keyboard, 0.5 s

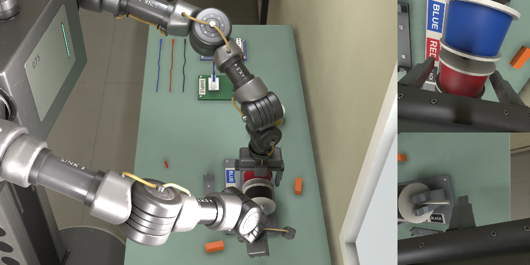R 161 1283 797, 24 91 34, 8 33 -94, 0. L 164 1287 991, 0 100 0, 100 0 0, 100. Base. Camera 1358, 0 74 67, 100 0 0

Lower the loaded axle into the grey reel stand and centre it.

R> d1 r1 w33 L> r68 w1
